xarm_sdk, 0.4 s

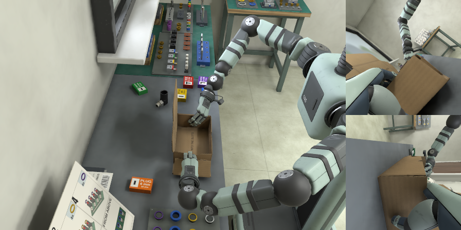R 526 -92 27, 58 21 -78, -8 98 20, 5, tips 11 28 104, 18 45 105, 4 45 106, -11 47 102. L 531 181 52, 1 -57 -82, -1 82 -57, 81, tips 12 10 103, 18 -89 104, 3 -89 105, -11 -90 102. Base. Camera 585 909 936, 2 -76 -66, -100 -6 3
right.set_servo_cartesian([526.0, -92.2, 26.9, 165.6, 35.8, 176.1])
right.set_gripper_position(49)
right.move_thumb(10.5, 27.6, 103.6)
right.move_index(17.9, 44.6, 105.0)
right.move_middle(3.6, 45.2, 106.0)
right.move_ring(-11.0, 46.8, 102.4)
left.set_servo_cartesian([531.3, 180.8, 52.4, -145.1, -0.2, -179.2])
left.set_gripper_position(850)
left.move_thumb(12.2, 10.5, 102.8)
left.move_index(17.9, -89.4, 104.1)
left.move_middle(3.1, -89.3, 105.1)
left.move_ring(-10.7, -90.1, 102.3)
base.move(0.0, 0.0, 0.0)

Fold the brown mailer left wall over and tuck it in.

right.set_servo_cartesian([527.2, -95.3, 13.4, 166.1, 36.4, 176.3])
right.set_gripper_position(4)
right.move_thumb(13.8, 38.7, 100.5)
right.move_index(17.1, 37.5, 102.2)
right.move_middle(3.9, 40.2, 103.8)
right.move_ring(-10.6, 44.1, 101.3)
left.set_servo_cartesian([533.1, 162.6, 49.3, -141.9, -0.4, -179.3])
left.move_thumb(12.3, 10.5, 102.8)
left.move_index(17.8, -88.7, 104.5)
left.move_middle(3.1, -89.5, 105.1)
left.move_ring(-10.6, -90.5, 102.4)
base.move(0.1, 0.0, 0.0)
